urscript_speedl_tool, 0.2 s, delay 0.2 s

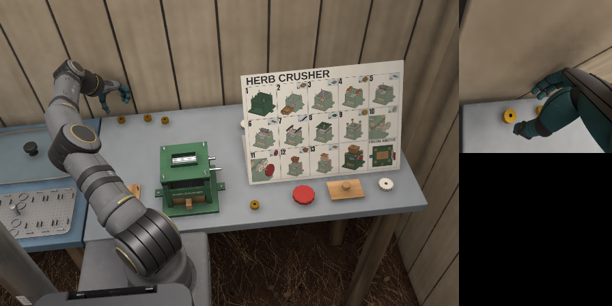R -396 880 995, 0 100 1, 67 -1 75, 52, tips 13 7 105, 18 71 105, 3 72 106. Base. Camera 956, -4 75 66, 100 5 0

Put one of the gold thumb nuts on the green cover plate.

speedl(in_tool([0.002, -0.004, 0.111, 0.00, 0.00, 0.00]), a=5)
rq_move(136)
set_thumb([0.000, 0.007, 0.000])
set_index([0.000, -0.016, 0.000])
set_middle([0.000, -0.021, 0.000])
set_base([0.000, 0.000, 0.00])
